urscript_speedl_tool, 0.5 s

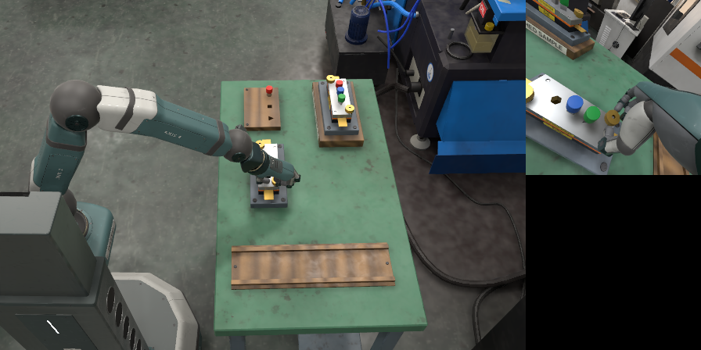R 43 1115 810, -8 98 16, 100 8 -2, 20, tips 17 22 106, 17 71 108, 6 44 74. Base. Camera 1171, 1 80 60, 100 -1 0

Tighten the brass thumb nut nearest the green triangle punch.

speedl(in_tool([-0.005, 0.007, -0.004, -0.10, -0.85, -1.17]), a=5)
rq_move(202)
set_thumb([0.000, 0.000, 0.000])
set_index([0.000, 0.000, 0.000])
set_middle([0.000, 0.000, 0.000])
set_base([0.000, 0.000, 0.000])
